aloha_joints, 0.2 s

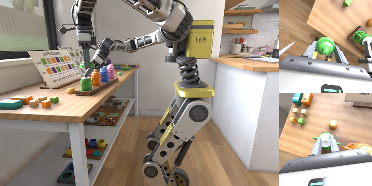R joints 73 28 -84 106 43 -69 58, 515 -14 913, 58 27 -77, 42 -91 0, 26. L joints 122 42 -119 108 110 -77 78, 420 179 991, 0 0 -100, 34 -94 0, 59. Torso joints 390. Base. Camera 104 897 1061, 12 -96 -26, -99 -12 0
[2.125, 0.732, -2.081, 1.886, 1.924, -1.343, 1.359, 0.53, 1.279, 0.495, -1.465, 1.858, 0.743, -1.200, 1.006, 0.24, 0.390, 0.000, 0.000, 0.000]

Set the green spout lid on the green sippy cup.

[2.124, 0.732, -2.081, 1.887, 1.924, -1.342, 1.359, 0.47, 1.325, 0.523, -1.466, 1.933, 0.784, -1.253, 1.020, 0.60, 0.390, 0.000, 0.000, 0.000]
